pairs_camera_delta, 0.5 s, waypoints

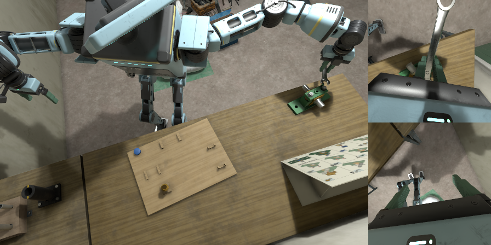R -590 -97 895, 8 42 90, -98 -11 14, 110. L 652 -247 999, 8 42 90, 96 21 -18, 18. Base. Camera 973, -8 -41 -91

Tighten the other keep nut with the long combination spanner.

R: position x=+0 y=+0 z=+0 rotation rx=+0.3 ry=+0.0 rz=+0.0 | L: position x=-2 y=+1 z=+6 rotation rx=+0.0 ry=+0.1 rz=+0.1 grip=-10 | base forward=+0 left=+0 turn_left=+0.0
